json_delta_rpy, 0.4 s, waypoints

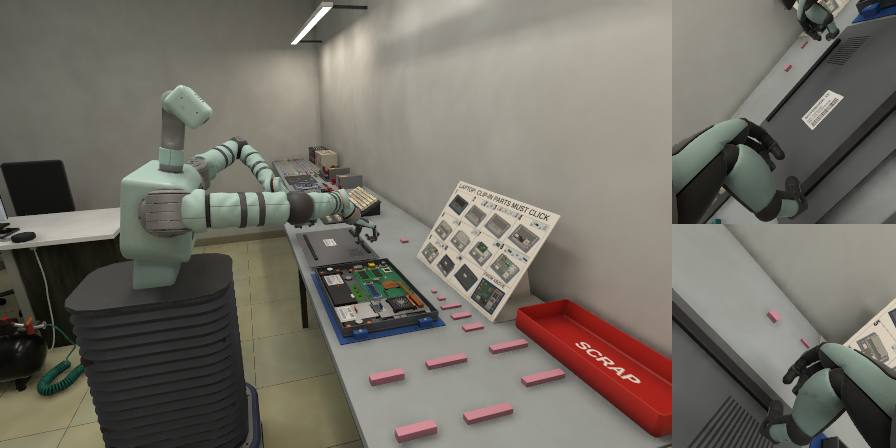R 673 48 43, 5 0 -100, 100 0 5, 14, tips 14 21 90, 14 58 92, 5 37 63. L 483 250 59, 6 0 -100, -100 1 -6, 14, tips 14 -21 91, 14 -58 91, 5 -37 62. Base. Camera 278 -1110 534, 22 92 -32, 97 -25 -3

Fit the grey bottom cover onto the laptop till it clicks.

{"right": {"position": {"x": 0.8, "y": -2.1, "z": -29.7}, "rotation": {"roll": -0.1, "pitch": -0.3, "yaw": 0.0}, "grip": 0.16, "thumb": {"thumb_x": 0.0, "thumb_y": -0.1, "thumb_z": 0.0}, "index": {"index_x": -0.8, "index_y": -0.2, "index_z": -0.7}, "middle": {"middle_x": 0.0, "middle_y": 0.1, "middle_z": 0.0}}, "left": {"position": {"x": -1.4, "y": -1.2, "z": -37.0}, "grip": 0.18, "thumb": {"thumb_x": 0.6, "thumb_y": 0.5, "thumb_z": -0.5}, "index": {"index_x": 0.0, "index_y": -0.1, "index_z": 0.0}, "middle": {"middle_x": 0.2, "middle_y": -0.1, "middle_z": 0.5}}, "base": {"forward": 0.1, "left": -0.1, "turn_left": 0.0}}
